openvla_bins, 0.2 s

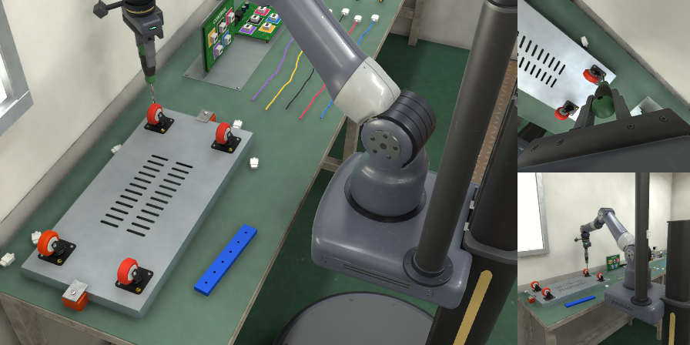R -256 -264 1504, 0 71 70, -54 -59 60, 31. Base. Camera 1049, 0 -71 -70

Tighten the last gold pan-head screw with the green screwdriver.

128 126 126 128 92 93 49 128 128 128
